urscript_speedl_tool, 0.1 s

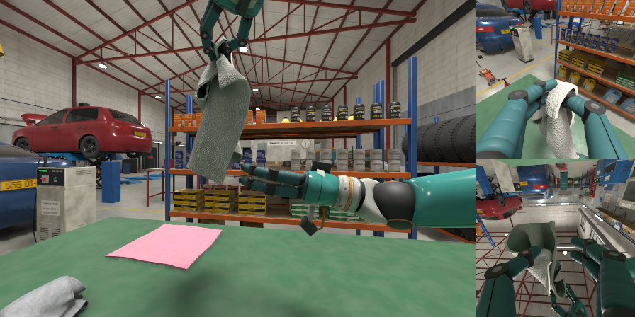R 28 30 355, -94 -18 28, -29 1 -96, 45, tips 0 -32 145, 12 31 146, -12 30 146. L -43 -233 397, -40 36 84, 91 1 42, 0, tips 0 6 145, 12 -6 147, -12 -11 147. Base. Head 9 0. Camera 1105, 0 0 100, 100 0 0

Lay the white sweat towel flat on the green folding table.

speedl(in_tool([0.004, -0.002, 0.004, 0.00, 0.00, 0.00]), a=5) # right
rq_move(164) # right
set_thumb([0.000, 0.000, 0.000]) # right
set_index([0.000, 0.000, 0.000]) # right
set_middle([0.000, 0.000, 0.000]) # right
speedl(in_tool([0.000, 0.000, 0.000, 0.00, 0.00, 0.00]), a=5) # left
rq_move(255) # left
set_thumb([0.000, 0.000, 0.000]) # left
set_index([0.000, 0.000, 0.000]) # left
set_middle([0.000, 0.000, 0.000]) # left
set_base([0.000, 0.000, 0.00])
set_head([0.00, 0.00])
